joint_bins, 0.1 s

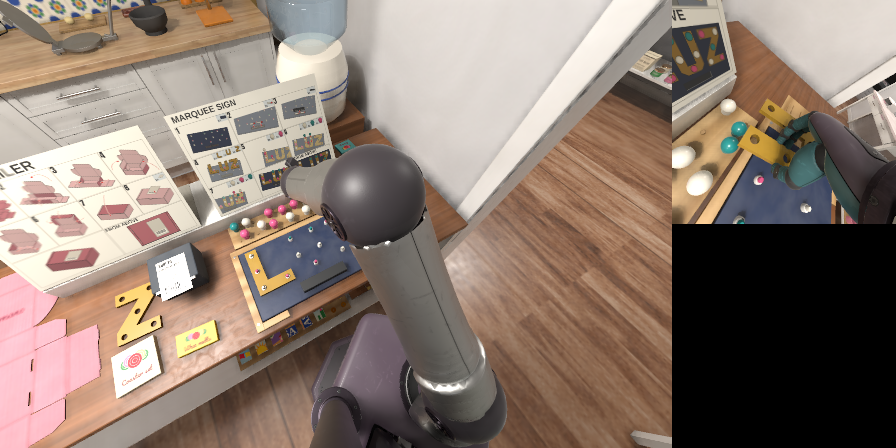R joints -68 42 -9 92 -39 55 119, 400 380 76, 1 1 -100, 84 -54 0, 28, tips 15 24 124, 24 68 126, 7 68 125, -10 43 56, -22 42 51. Torso joints 689. Base. Camera 2 186 718, 46 22 -86, 44 -90 0

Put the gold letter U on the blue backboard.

118 127 130 128 132 135 139 35 128 128 128 128 128 128 128 128 128 128 128 128 128 128 128 128 128 128 128
